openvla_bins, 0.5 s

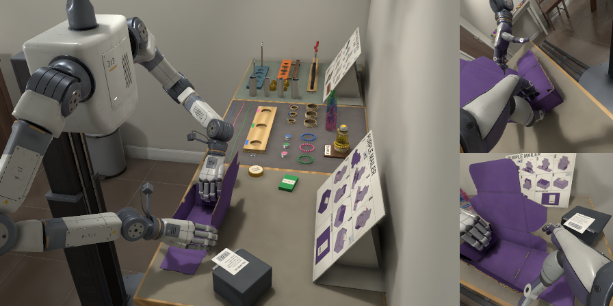R -121 232 1292, 16 28 95, 98 8 -19, 96, tips 15 -36 106, 21 130 107, 4 130 108, -12 131 104, -30 123 86. L -71 142 1487, 4 87 49, 31 -48 82, 25, tips 15 -29 123, 21 -68 125, 4 -68 124, -13 -67 121, -28 -67 110. Base. Camera 1765, -3 -85 -53

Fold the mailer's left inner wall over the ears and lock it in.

130 133 144 128 128 128 255 128 128 128 128 128 128 128 128 128 128 128 128 128 128 128 128 128 128 128 128 128 26 128 128 128 128 128 128 128 128 128 128 128 128 128 128 128 128 128 128
